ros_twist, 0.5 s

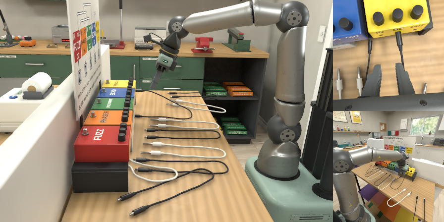R 502 -121 113, 38 -3 -92, -7 -100 0, 23. Camera 536 941 409, -7 -93 -35, -100 7 3

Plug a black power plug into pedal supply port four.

twist: {linear: {x: 0.049, y: 0.096, z: -0.077}, angular: {x: -0.02, y: -0.13, z: -0.26}}
gripper: {position: 0.021}
